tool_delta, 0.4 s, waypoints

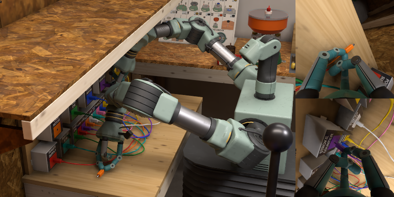R -147 715 1688, -44 88 15, 84 47 -28, 12, tips 0 28 101, 6 2 143, -8 3 143. L -152 830 1264, -20 81 -55, -27 -59 -76, 13, tips 0 -28 100, 7 -3 143, -7 -4 144. Base. Camera 846, 0 42 91, 100 1 0

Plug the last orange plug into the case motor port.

R501486506500500500488i488495492m510498495 L500500500500500500487t500500500i489503494m509500496 B500500500
